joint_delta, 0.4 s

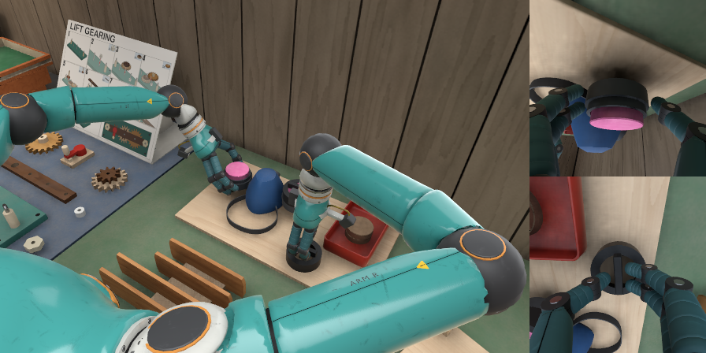R joints 94 86 -74 114 97 -79 -118, 454 -296 53, 2 4 -100, -98 22 -1, 17, tips 0 -17 146, 12 17 147, -12 17 147. L joints 110 30 -91 53 -48 53 37, 627 -85 47, 4 -60 -80, 100 7 -1, 80, tips 0 49 146, 12 -48 147, -12 -48 146. Torso joints 432. Base. Camera -99 -353 691, 74 20 -64, 27 -96 2

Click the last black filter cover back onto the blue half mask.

R496499499499497504500492t500505500i500496500m500495500 L497495500494499497498492t500496500i500505500m500506500 B500500500
